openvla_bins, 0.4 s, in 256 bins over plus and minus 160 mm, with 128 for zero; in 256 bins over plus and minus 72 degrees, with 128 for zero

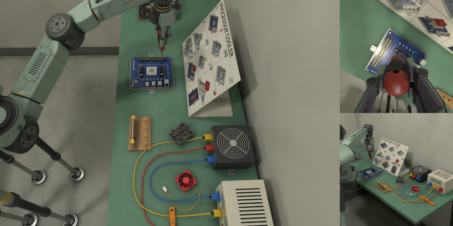R -33 -306 1024, -4 49 87, 57 72 -38, 31. Camera 1745, 3 -48 -87

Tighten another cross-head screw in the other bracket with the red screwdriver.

128 128 127 131 87 55 48
